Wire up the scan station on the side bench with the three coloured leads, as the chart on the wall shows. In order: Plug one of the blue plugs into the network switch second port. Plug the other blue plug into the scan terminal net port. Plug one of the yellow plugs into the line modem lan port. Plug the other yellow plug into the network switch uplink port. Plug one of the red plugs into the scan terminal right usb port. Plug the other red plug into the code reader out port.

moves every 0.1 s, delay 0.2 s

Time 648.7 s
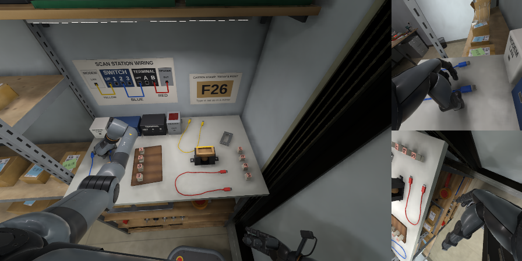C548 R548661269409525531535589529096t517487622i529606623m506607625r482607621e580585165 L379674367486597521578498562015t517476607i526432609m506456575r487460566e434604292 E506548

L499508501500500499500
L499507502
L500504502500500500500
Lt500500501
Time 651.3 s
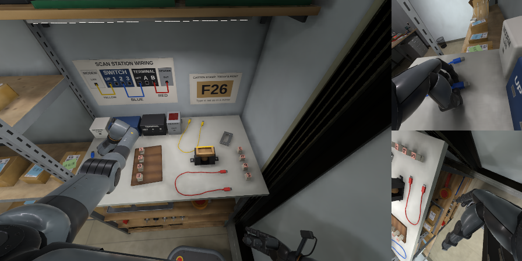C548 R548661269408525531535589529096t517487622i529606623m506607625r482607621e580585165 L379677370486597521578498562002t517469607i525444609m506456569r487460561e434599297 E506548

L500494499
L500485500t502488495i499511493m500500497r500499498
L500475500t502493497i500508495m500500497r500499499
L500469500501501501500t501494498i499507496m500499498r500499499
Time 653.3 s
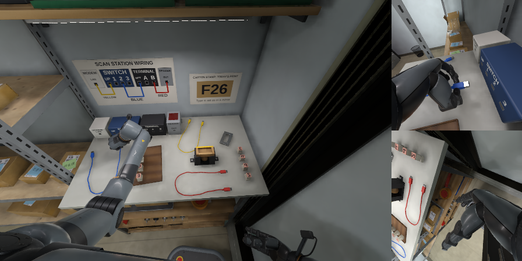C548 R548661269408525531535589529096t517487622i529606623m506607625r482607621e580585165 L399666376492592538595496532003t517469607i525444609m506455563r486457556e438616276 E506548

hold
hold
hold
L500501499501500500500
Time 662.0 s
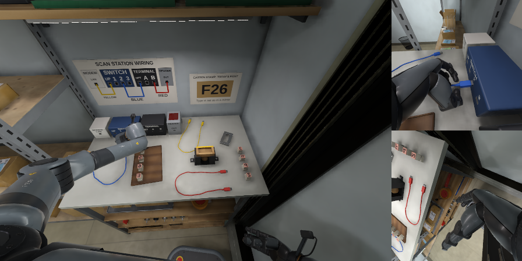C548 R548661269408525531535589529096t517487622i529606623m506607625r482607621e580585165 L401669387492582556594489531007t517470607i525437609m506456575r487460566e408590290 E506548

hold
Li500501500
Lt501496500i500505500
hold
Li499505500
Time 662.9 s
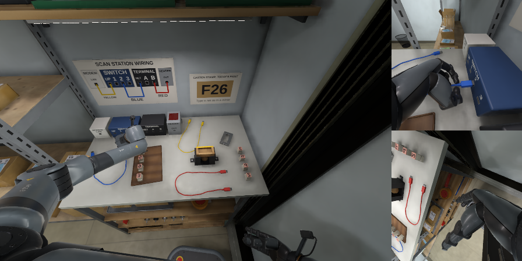C548 R548661269408525531535589529096t517487622i529606623m506607625r482607621e580585165 L401670386492581558595488530000t518466608i525443609m506456575r487460566e407593288 E506548

Lt500496497i499506497m500500497r500500498
L500499502t500499500i500501500m500499500r500500501
L500499503i500498501m500500501r500500501e503504500
L501498504t500500501m500500502e505506500
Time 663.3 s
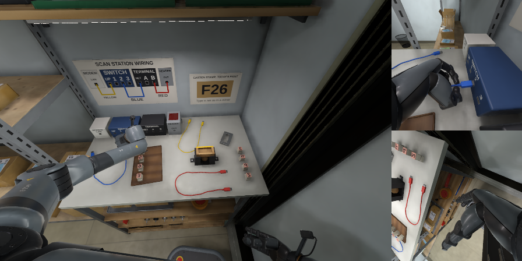C548 R548661269408525531535589529096t517487622i529606623m506607625r482607621e580585165 L401670386492581558595488530000t518464607i525445608m506456574r487460566e407593288 E506548

L501499505e506505501
Li500499500e505503502
hold
hold
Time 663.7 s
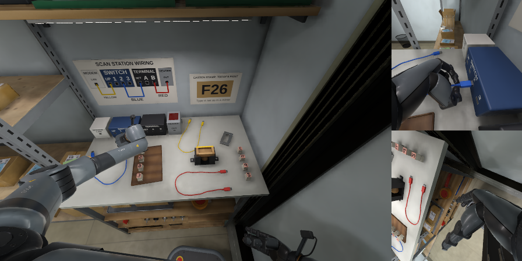C548 R548661269408525531535589529096t517487622i529606623m506607625r482607621e580585166 L401669387492581558595488530000t517464608i525444609m506456575r487460567e409594288 E506548

hold
Li500500501
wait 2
L501499504500500500500
Li500500502
hold
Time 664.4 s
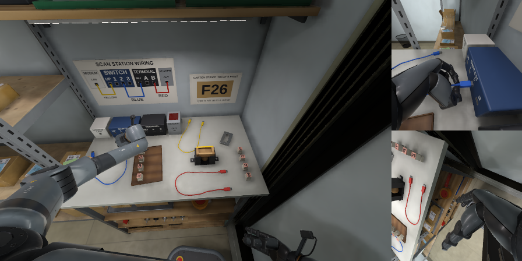C548 R548661269408525531535589529096t517487622i529606623m506607625r482607621e580585166 L401669388492581558595488530000t517464608i525443608m506456575r487460567e409595288 E506548

hold
Li500500501
hold
L501499505
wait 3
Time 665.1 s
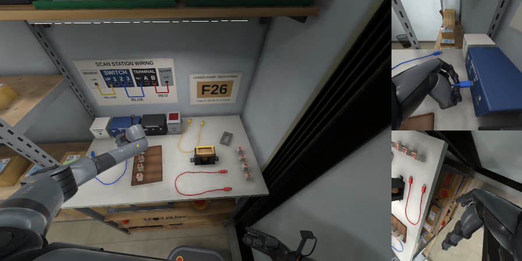C548 R548661269408525531535589529096t517487622i529606623m506607625r482607621e580585166 L401669387492581558594488530000t517464608i525444609m506456575r487460567e409595288 E506548

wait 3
Li500501500
hold
hold
L501498507
L501497509e506503503
L502497511i500500501e509505503
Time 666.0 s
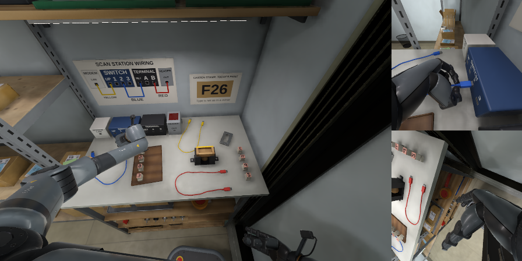C548 R548661269408525531535589529096t517487622i529606623m506607625r482607621e580585166 L401669387492581558594488531000t517464608i525444609m506456575r487460567e409595288 E506548

L503498512e509504504
hold
hold
L501499505
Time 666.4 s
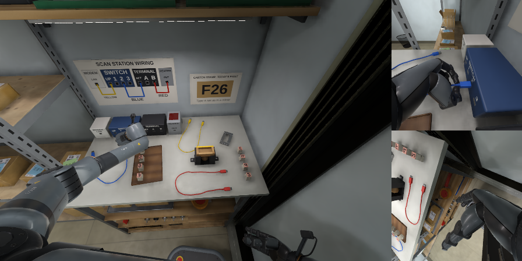C548 R548660269409525531535589529096t517487622i529606623m506607625r482607621e580585166 L401669389492581558594488531000t517464608i525443609m506456575r487460567e412596288 E506548

L501500503e502503498
L500500500e501505495
L500500498e500505494
L500501498
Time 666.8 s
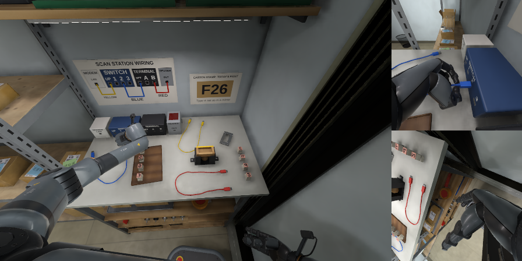C548 R548661269409525531535589529096t517487622i529606623m506607625r482607621e580585166 L401669389492581558594488530000t517464608i525443609m506456575r487460567e411597287 E506548

hold
L499500499
R500500500
Li500501499
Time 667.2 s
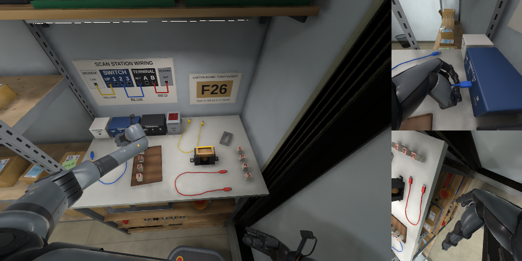C548 R548661269408525531535589529096t517487622i529606623m506607625r482607621e580585165 L401669388492581558595488530000t517464608i525443610m506456575r487460567e411598285 E506548

hold
Lt500502500i500498499
Lt500508500i501492500
Lt500512500i501488500e502504498
L501499500
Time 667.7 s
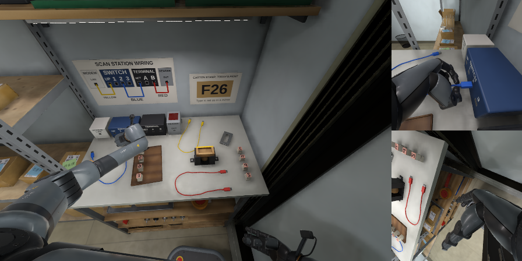C548 R548661269408525531535589529096t517487622i529606623m506607625r482607621e580585165 L400669388492581558595488530001t517466608i525441609m506456575r487460567e411598285 E506548

L501500500t500505500
hold
L500499500
L500493496501500501500e497503494
L499486491501499501500e494506486
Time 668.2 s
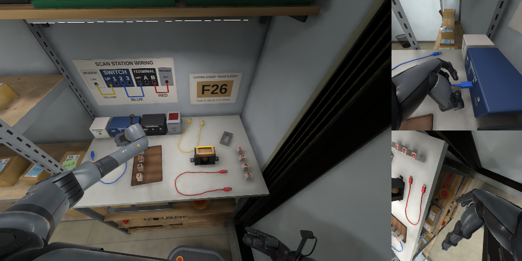C548 R548661269408525531535589529096t517487622i529606623m506607625r482607621e580585165 L401669388492581558595488530015t517475608i526432609m506456575r487460567e412599285 E506548

L492481482502496501500e492511478
L481480474502493502500e493515472
L469488471501489502500e500517472
L460498470499486501500e502514478
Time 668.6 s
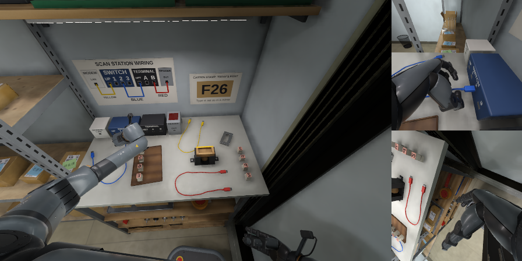C548 R547661269408525531535589529096t517487622i529606623m506607625r482607621e580585165 L398662382489580559594489533015t517475608i526432609m506456575r487460567e408604275 E506548

L457504470495486499500
L457503470491487497500
L459502472489488495500
L462503474487489494500
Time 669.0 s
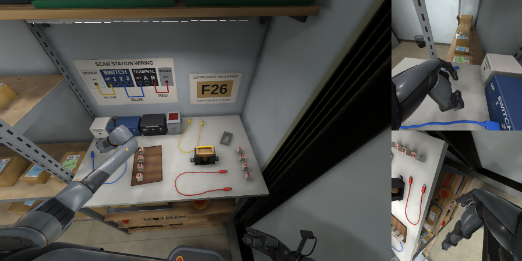C548 R547661269408525531535589529096t517487622i529606623m506607625r482607621e580585165 L383661370479581554587490549015t517475608i526432609m506456575r487460567e408607269 E506548

L468505477487490494500
L473508481489491495500
L484513489493495497500
L494516496
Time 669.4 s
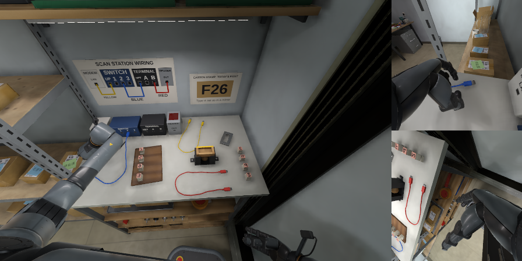C548 R548661269408525531535589529096t517487622i529606623m506607625r482607621e580585165 L367663358479591535576493564015t517475608i526432609m506456575r487460567e405605269 E506548

L499511499499500500500
hold
hold
hold
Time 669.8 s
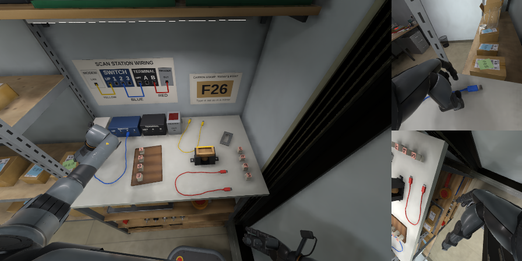C548 R548661269409525531535589529096t517487622i529606623m506607625r482607621e580585165 L362668355480594528573495568015t517475608i526432609m506456575r487460567e406604271 E506548

hold
L497504505498500499500
L494509510495500497500
L492513514494501497500
L492514514494501497500
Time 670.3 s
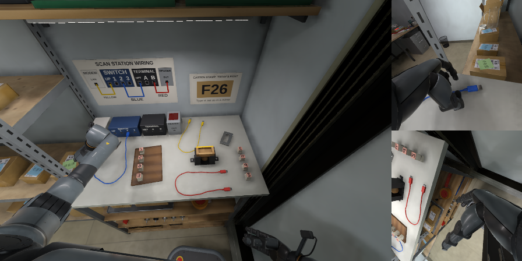C548 R548661269409525531535589529096t517487622i529606623m506607625r482607621e580585166 L361669356481595526573496568015t517475608i526432609m506456575r487460567e408603277 E506548

L494512509
L498509505499500499500
L499509502
L499508501
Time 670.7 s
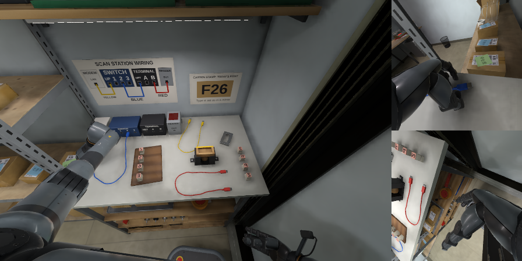C548 R548661269409525531535589529096t517487622i529606623m506607625r482607621e580585165 L358675360485597520574498568015t517475608i526432609m506456575r487460567e416598289 E506548

hold
L500503500
hold
hold
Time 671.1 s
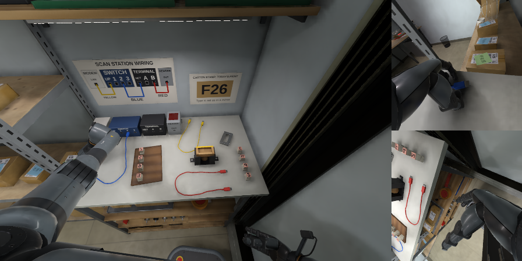C548 R547661269408525531535589529096t517487622i529606623m506607625r482607621e580585166 L358677361485597520574498568015t517475607i526432609m506456575r487460567e418597293 E506548

L500502500t500501501
Lt500498501i500502501
L500501500t500496500i499505500
hold
Lt500497500i499505500
Li500505500
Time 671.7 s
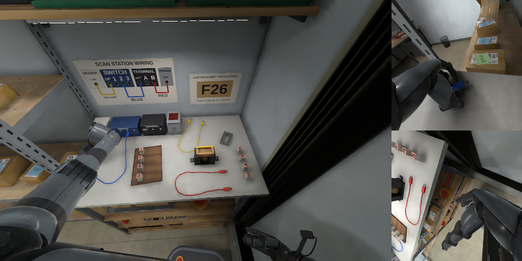C548 R547661269408525531535589529096t517487622i529606623m506607625r482607621e580585165 L358677361485597520574498568012t517474607i526434609m506456575r487460567e418597292 E506548

Li500505500
Lt500498500i500505500
Lt500497500i500505500
Lt500497501i500505500
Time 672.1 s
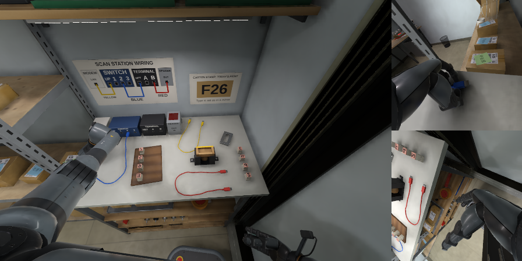C548 R547661269408525531535589529096t517487622i529606623m506607625r482607621e580585165 L358677361485597520574498568005t517471607i525441609m506456575r487460567e418597292 E506548

Lt500499500i500502499r500500499
Lt501494497i500506495m500500497r500500497
Lt501488494i499510492
Li499511493m500500497r500500497
